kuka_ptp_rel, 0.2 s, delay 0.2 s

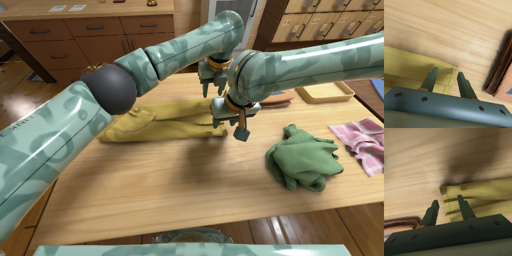R joints 118 34 -106 123 107 -88 107, 474 -102 56, 23 5 -97, -17 99 1, 45. L joints 98 -12 -75 50 106 -116 -73, 612 -78 59, 12 1 -99, 17 -99 1, 46. Torso joints 191. Base. Head 0 55. Camera 207 -1 411, 57 0 -82, 0 -100 0

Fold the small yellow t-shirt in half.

R: PTP_REL {A1 -0.02, A2 0.08, A3 0.01, A4 0.05, A5 -0.03, A6 0.01, A7 -0.03}
L: PTP_REL {A1 0.00, A2 -0.29, A3 -0.01, A4 -0.41, A5 -0.14, A6 0.14, A7 -0.17}
